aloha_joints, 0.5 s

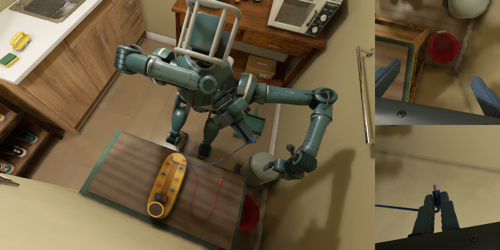R joints 137 2 -90 92 -96 34 -52, 369 251 531, 45 83 -32, -15 43 89, 11. L joints 33 107 -35 111 -77 85 -169, 317 494 195, 0 0 -100, -1 100 0, 110. Torso joints 376. Base. Camera 636 130 1040, -42 -13 -90, -36 93 3
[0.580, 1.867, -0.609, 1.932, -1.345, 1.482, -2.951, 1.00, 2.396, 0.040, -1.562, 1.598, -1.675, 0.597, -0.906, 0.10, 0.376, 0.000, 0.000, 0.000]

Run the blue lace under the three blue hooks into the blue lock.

[0.580, 1.867, -0.608, 1.931, -1.345, 1.483, -2.951, 1.00, 2.221, -0.148, -1.700, 1.487, -1.807, 0.470, -0.894, 0.00, 0.376, 0.000, 0.000, 0.000]
